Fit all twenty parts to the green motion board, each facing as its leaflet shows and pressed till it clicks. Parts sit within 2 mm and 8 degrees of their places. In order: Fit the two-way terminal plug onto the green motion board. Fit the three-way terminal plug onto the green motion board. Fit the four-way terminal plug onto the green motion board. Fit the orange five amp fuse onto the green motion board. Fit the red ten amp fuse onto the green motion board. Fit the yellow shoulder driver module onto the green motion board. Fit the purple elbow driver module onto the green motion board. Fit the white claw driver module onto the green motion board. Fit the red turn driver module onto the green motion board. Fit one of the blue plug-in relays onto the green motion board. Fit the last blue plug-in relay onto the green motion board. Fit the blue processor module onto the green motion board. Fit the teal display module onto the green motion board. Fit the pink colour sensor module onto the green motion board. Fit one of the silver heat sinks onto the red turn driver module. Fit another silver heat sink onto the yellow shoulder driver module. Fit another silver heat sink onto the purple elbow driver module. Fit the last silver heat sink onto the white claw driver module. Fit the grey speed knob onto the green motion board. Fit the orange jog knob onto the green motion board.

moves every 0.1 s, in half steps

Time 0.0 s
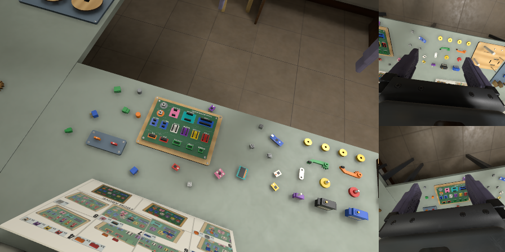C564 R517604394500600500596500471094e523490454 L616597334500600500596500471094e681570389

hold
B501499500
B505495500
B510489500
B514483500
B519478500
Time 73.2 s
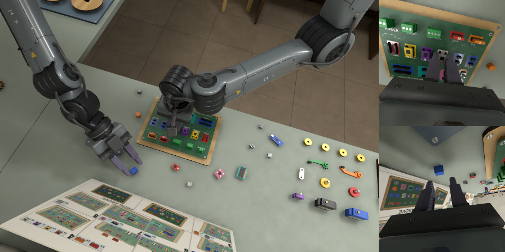C564 R475665295553571453566500575033e410565377 L503668331500600499404500528015e583592351

L503516500
L503518500
L503516500
L503516500
L503514500
L501508502
L500500500
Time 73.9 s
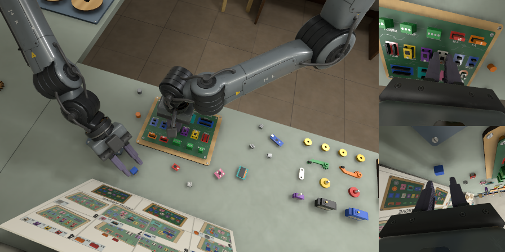C564 R475665295553571453566500575033e410565377 L503669331500600499404500528015e583592351

hold
L500498500
hold
hold
L500498500500500500510
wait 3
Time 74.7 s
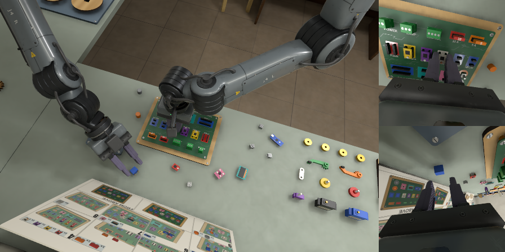C564 R475665295553571453566500575033e409565377 L503669331500600499404500528023e583592350

L500500500
hold
L499490498
L499472496
L501462477500506500511
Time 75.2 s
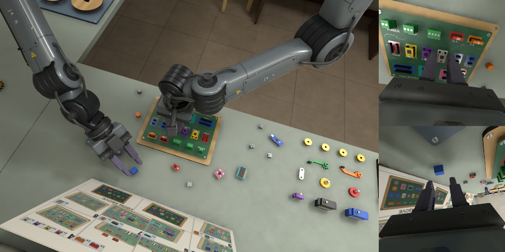C564 R475665295553571453566500575033e410565377 L503666331500600499404500528025e583592352

L504460448502516499500
R499500498 L506476419502522499500e471496491
L506504405502526499500
L506522409502526499500
L505526420500522500500
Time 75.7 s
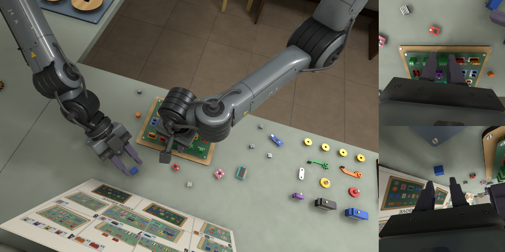C564 R475665295553571453566500575033e410565377 L504663310500600500412500547025e577590344

L504526440500516500500
L505520459500512500500
L503512476500508500500
L500506490
hold
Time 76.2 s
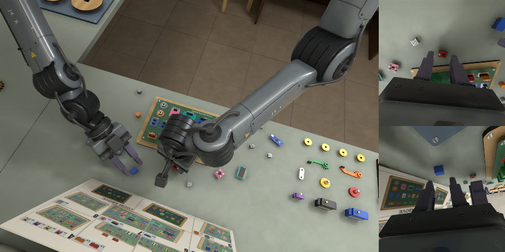C564 R475665295553571453566500575033e410565377 L505668299501600500417500556036e575586334

hold
hold
hold
L498510501
L498520501
L498522501
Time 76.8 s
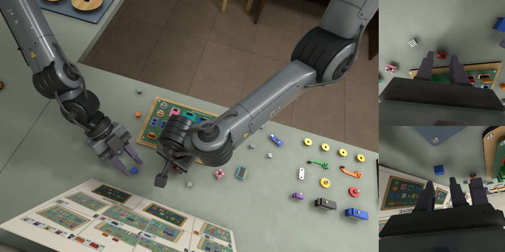C564 R475665296553571453566500575033e410565377 L505670300501600500417500556036e575586333

L500518500498500501500
L500512500
L500508500500500500464
hold
hold
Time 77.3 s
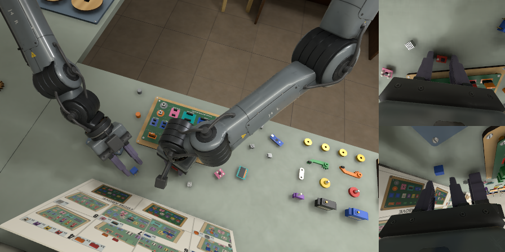C564 R475665295553571453566500575033e410565377 L504673300500600500417500556036e575585333

hold
hold
hold
L500498500
L501480502500498500500
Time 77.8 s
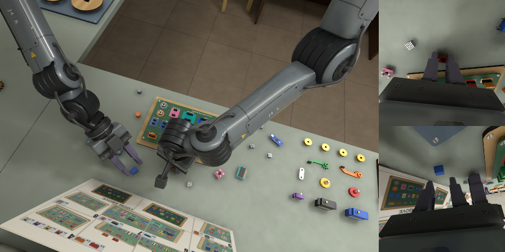C564 R475665295553571453566500575033e410565377 L505673300500600500417500556020e575585333

L503460505500490500500
L513454515500466500500e513522552
L524460527500442500500
L534472537500426500500
L536482536500418500500
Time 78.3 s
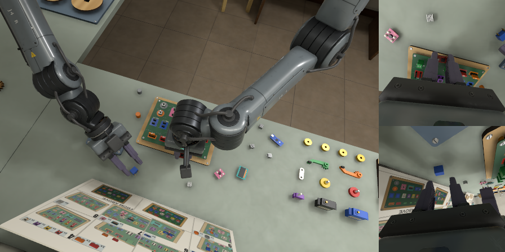C564 R475665296553571453566500575033e410565377 L510662306499600500401499511020e580591348

L536490536502416499500
L536494536502416499500
L535498539499416498500
L537500538499416498500
L534504537500418500500
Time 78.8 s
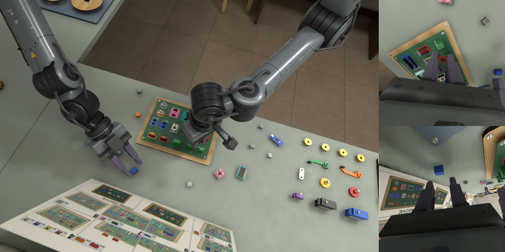C564 R475665296553571453566500575033e410565377 L520661316500600500424500435020e589593366

L532508534500422500500
L527510530500432500500
L523512525500444500500
L517514517500460500500
L513516511500474500500
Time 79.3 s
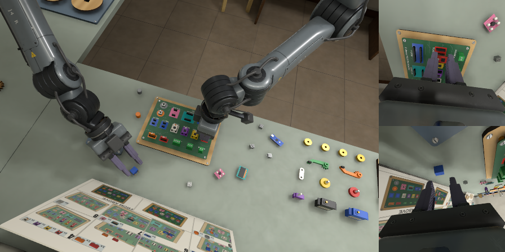C564 R475665296553571453566500575033e410565377 L527664323500600500468500405020e598592374

L506512505
L501504502500498500500
hold
hold
L500506500
L501512502
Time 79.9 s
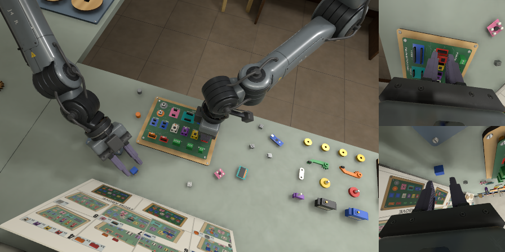C564 R475665296553571453566500575033e410565377 L527666324500600500471500404020e599592374

L502512499
L502508499
L500508500
L501510502
L501512502
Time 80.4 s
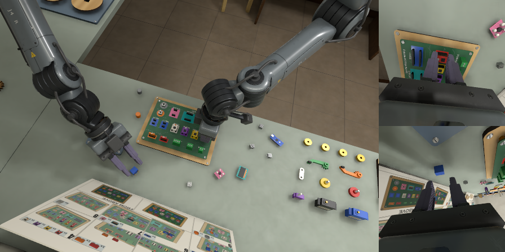C564 R475665295553571453566500575033e410565377 L527668324500600500471500404020e599592373

L501512502
hold
L501512502
hold
hold
L501512502
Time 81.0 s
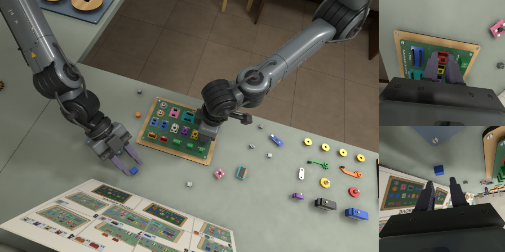C564 R475665295553571453566500575033e410565377 L527668324500600500471500404020e599592373

L501516502
L501518502
L501516502
L501516502
L501514502
L501508502
L500500500
L500498500
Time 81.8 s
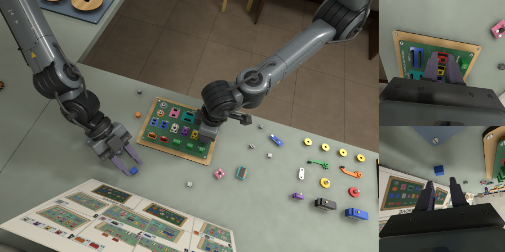C564 R475665296553571453566500575033e410565377 L527669324500600500471500404020e599592372

hold
hold
R499512498
R499526498
R500528500
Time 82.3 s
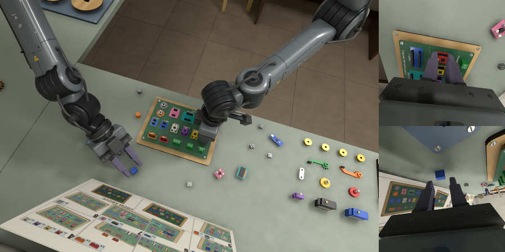C564 R475669295553571453566500575033e411567376 L527669324500600500471500404020e599592372

R500524500
R500518500
R500512500501500502466 L500498500500500500510
R500506500
hold
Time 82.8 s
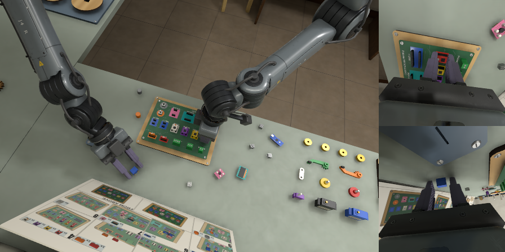C564 R475672295553571454566500575029e414569375 L527669324500600500471500404020e599592372

hold
hold
hold
R500498500 L501498502
R502482503503504498500 L507486500
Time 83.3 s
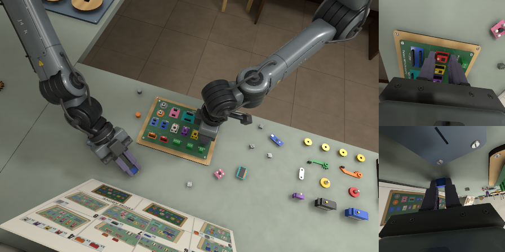C564 R475672295553571454566499575018e414568375 L527668324500600500471500404030e599592373

R503466508507510493500 L517472500500504500500
R507466517522524482500 L547474501500512500503
R514474530538538470500e483494524 L578482503500520500500
R521478536545546463500e487498527 L603490503500524500500
R520482538549552462500 L610496502499526498500
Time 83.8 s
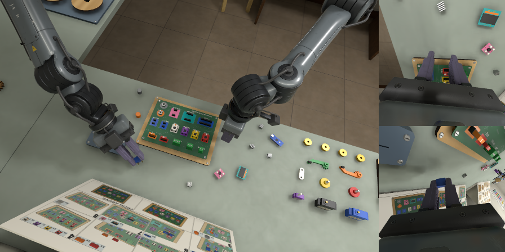C564 R478664302556572458582463544018e409566381 L547663324500600500456500410033e606589384

R518484539552552463500 L610502502499528498500
R520486538552552463500 L612504501500528500500e520478555
R518488539553554464500 L609506501502526499500e512480548
R517490542554554466500 L601510504502526499500e518482529
R518492539556552468500 L587512502500522500500e528484512
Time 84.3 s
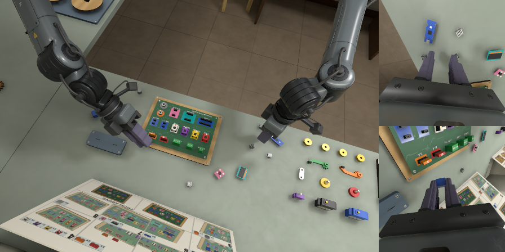C564 R483660313560572465568431474018e408568391 L576665325500600500434500424033e613583396

R518492536556552468500 L573512499499518498500e532486504
R520494538557552469500 L552514500499512498500e530488498
R518496539558554471500 L531516502500506500500e525492494
R520496538559554473500 L514510500500504500500e514496492
R517500537557552474500 L504502499
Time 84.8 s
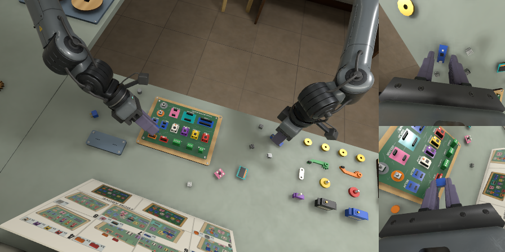C564 R488659324564572473520450415018e410571398 L586668325500600500428500431033e620580396

R517502537556552475500
R518504536555550478500e534528540
R518508529547540483500e567548556
R513514522538532488500e599560562
R510518520529524489500e594550549
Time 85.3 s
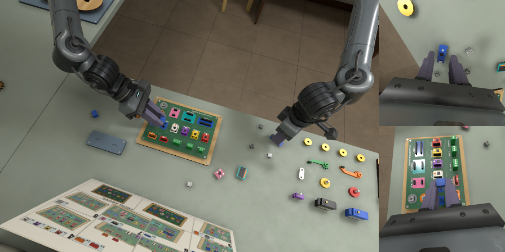C564 R493661332567571479477493403018e425581411 L586668325500600500428500430033e620580396

R504526517520516493500e566530524
R499520506510510497500e535516507
R500508500e513506501
hold
hold
hold
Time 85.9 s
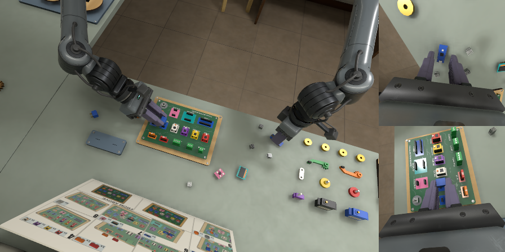C564 R493664334568571480471500404018e434586415 L586668325500600500428500430033e620580396

R500506500
R500510500e516506501
R500510500e521508502
R501510502e516506501
R498510501e509504499
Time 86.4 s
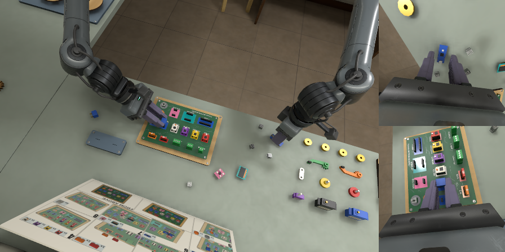C564 R493666334568571480471500404018e437587415 L586668325500600500428500430033e620580396

R498510501
R498510501
R498512501501502502500
hold
hold
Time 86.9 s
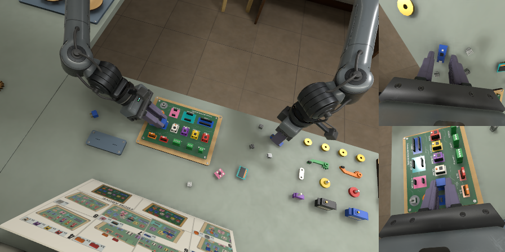C564 R493667334569570479471500404018e438587415 L586668325500600500428500430033e620580396

hold
R498512501
R498516501
R498518501
R498516501
L500500500
hold
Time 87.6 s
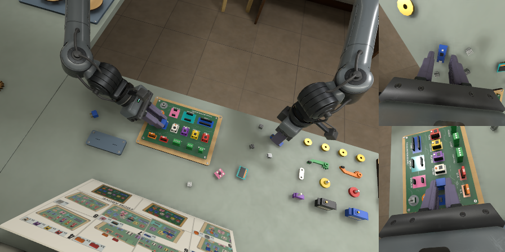C564 R493668334569569479471500404018e438587414 L586668325500600500428500430033e620580396

R500506500
R500500500e510504503
R500498500e511504502
hold
hold
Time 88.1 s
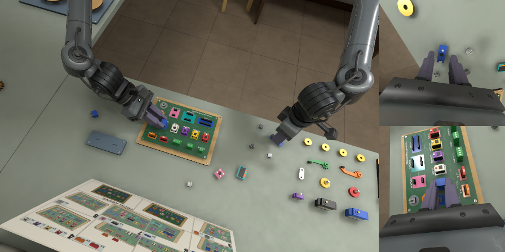C564 R493668334567571479471500404018e439588415 L586668325500600500428500430033e620580396

hold
R500498500500500500510
hold
hold
hold
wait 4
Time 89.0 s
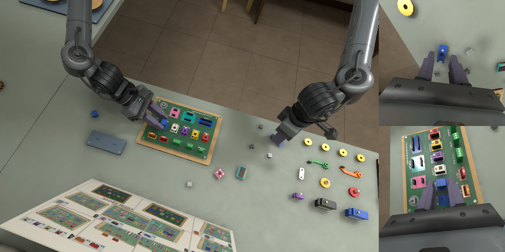C564 R493668334567571479471500404028e439588415 L586668325500600500428500430033e620580396

R498498501
R491486501497498507500
R478472504491496519505
R456472507483492534500
R437476511477490551500
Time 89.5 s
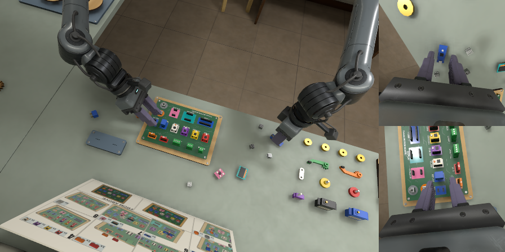C564 R486663335553581475477485404033e436585421 L586668325500600500428500430033e620580396

R425482512478486562500
R421488510480484568500
R424494507483482566500
R431498510490484561500e455472510
R435500509494486556500e447474488
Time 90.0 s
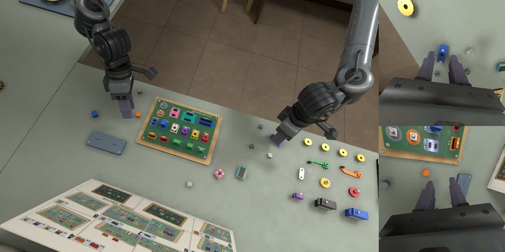C564 R466660338504594466507466406033e426577431 L586668325500600500428500430033e620580396

R439502507497486551500e450480467
R444504508499486550500
R444506508502488550500
R444508508505490548500
R444510508507490547500
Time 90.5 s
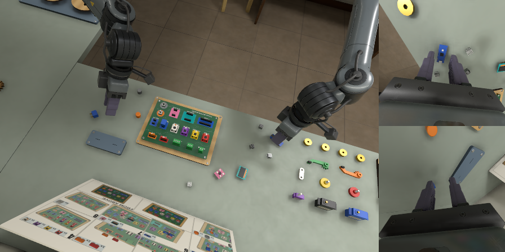C564 R451661340466588466532477408033e414574416 L586668325500600500428500430033e620580396

R444510508508490549500
R443512506509490550500
R448514503510492545500e535514377
R460516499509494533500e531502402
R473512497506496523500e520498432
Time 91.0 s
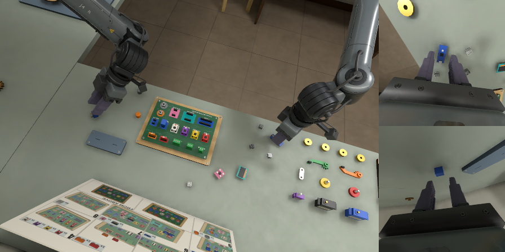C564 R438665342439572468544499410033e419576387 L586668325500600500428500430033e620580396

R485506496e513496466
hold
hold
hold
R500512497500498500500
R500524497500496500500e497506530
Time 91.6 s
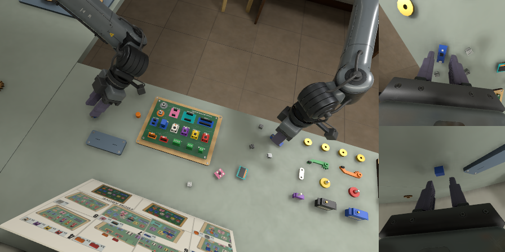C564 R437666341437571468545500411033e420577384 L586668325500600500428500430033e620580396

R498528501e499506526
R497524500
R501518502
R501510502499500498467
R500504500
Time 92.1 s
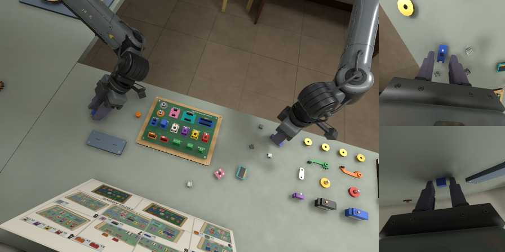C564 R437672342437571467546500411033e421579389 L586668325500600500428500430033e620580396

hold
hold
hold
hold
R502496499
